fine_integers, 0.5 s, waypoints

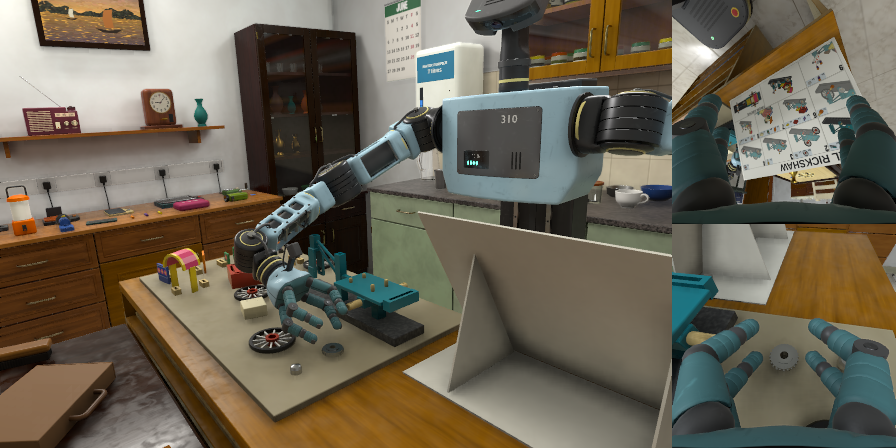R 567 -37 66, -14 89 -44, 99 16 0, 45, tips 19 -31 131, 19 30 131, -19 30 131, -19 -30 131. L 242 420 291, 27 -21 -94, 59 81 -1, 112, tips 19 66 131, 19 -66 131, -19 -66 131, -19 66 131. Base. Camera 969 525 404, -60 -77 -23, -78 62 -6
56651,-3738,6647,-13915,-16302,-8709,4475,1857,-3052,13125,1857,3043,13118,-1857,3043,13118,-1857,-3037,13117,24200,41953,29078,8695,26683,-1625,11170,1857,6611,13104,1857,-6607,13105,-1857,-6607,13105,-1857,6615,13101,0,0,0

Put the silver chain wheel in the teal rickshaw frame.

56495,-2332,4047,-13912,-16302,-8709,4285,1857,-2799,13127,1857,2803,13121,-1857,2803,13121,-1857,-2797,13120,28575,34614,31078,10042,27422,-935,11170,1857,6611,13104,1857,-6607,13105,-1857,-6607,13105,-1857,6615,13101,-2,-19,-1
